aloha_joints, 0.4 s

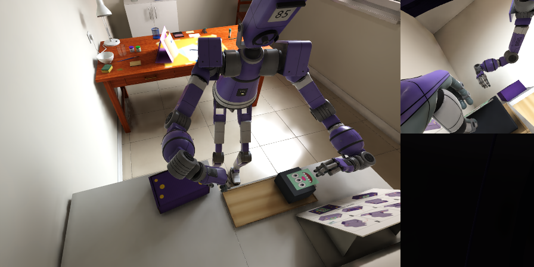R joints 80 30 -25 70 84 -102 -69, 554 -182 957, 0 9 -100, -6 99 9, 20, tips 15 30 124, 21 64 126, 4 64 125, -13 65 122. L joints 47 41 -9 54 137 -93 -102, 482 283 888, 23 -81 -53, -15 51 -85, 26, tips 15 -26 124, 23 -67 126, 6 -67 125, -10 -40 66. Torso joints 430. Base. Camera 900 -251 1644, -67 2 -75, 3 100 -1
[0.824, 0.723, -0.156, 0.936, 2.395, -1.619, -1.773, 0.27, 0.015, -0.026, 0.124, 0.023, -0.067, 0.126, 0.006, -0.067, 0.125, -0.010, -0.040, 0.066, 1.390, 0.518, -0.440, 1.218, 1.469, -1.779, -1.207, 0.20, 0.015, 0.030, 0.124, 0.021, 0.064, 0.126, 0.004, 0.064, 0.125, -0.013, 0.065, 0.122, 0.430, 0.000, 0.000, 0.000]

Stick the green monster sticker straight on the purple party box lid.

[0.809, 0.684, -0.161, 1.003, 2.371, -1.550, -1.755, 0.27, 0.015, -0.026, 0.124, 0.023, -0.067, 0.126, 0.006, -0.067, 0.125, -0.010, -0.040, 0.067, 1.390, 0.518, -0.440, 1.217, 1.469, -1.779, -1.207, 0.21, 0.015, 0.029, 0.125, 0.021, 0.064, 0.126, 0.004, 0.065, 0.126, -0.013, 0.065, 0.122, 0.430, 0.000, 0.000, 0.000]
